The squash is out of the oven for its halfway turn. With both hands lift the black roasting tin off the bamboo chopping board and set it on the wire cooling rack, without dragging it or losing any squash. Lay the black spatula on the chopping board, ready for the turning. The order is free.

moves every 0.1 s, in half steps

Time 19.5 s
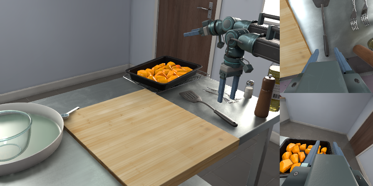C526 R564592602442535574575486565046e613569535 L588632505500600500588500547053e600569482

R502494496500500500500 L503496498
hold
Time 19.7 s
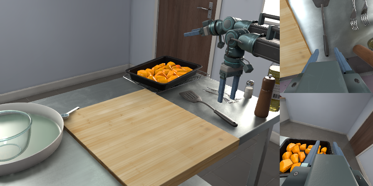C526 R564592602442535574575486565046e613569535 L588632505500600500588500547053e600569482

hold
hold
R500502497e501508502 L500504497e500508503
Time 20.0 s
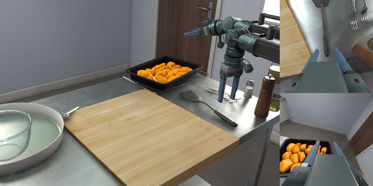C526 R564592602442535574575486565046e613569535 L588632505500600500588500547053e601569482

R502518499e501522502 L500518497e500522503
R502534499e500536503 L502536499e500536503
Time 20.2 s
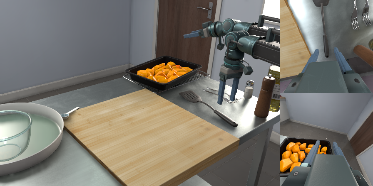C526 R564595602442535574575486565046e613571535 L588635505500600500588500547053e600571482

R502546499e500544503 L502550499e500544503
R502552496e500546503 L502556499e500546503
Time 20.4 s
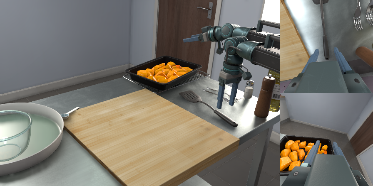C526 R564599602442535574575486565046e613576535 L588639505500600500588500547053e601576482

R502550496e498544501 L500554497e500544503
R500544497e498544501 L500552497e500544503
